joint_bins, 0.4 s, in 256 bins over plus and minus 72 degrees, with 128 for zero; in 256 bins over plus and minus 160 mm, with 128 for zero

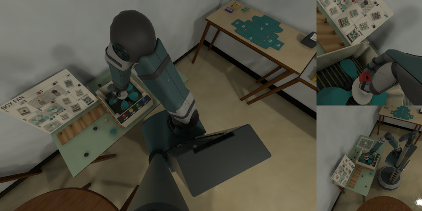R joints -37 29 129 -16 1, 432 300 884, 0 1 -100, 80 59 0, 23, tips 15 27 124, 24 64 126, 6 65 125. Torso joints 647. Base. Camera -8 152 1573, 34 -13 -93, -37 -93 0

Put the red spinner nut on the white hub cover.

132 131 127 125 128 22 128 128 128 128 128 128 128 128 128 128 128 128 128
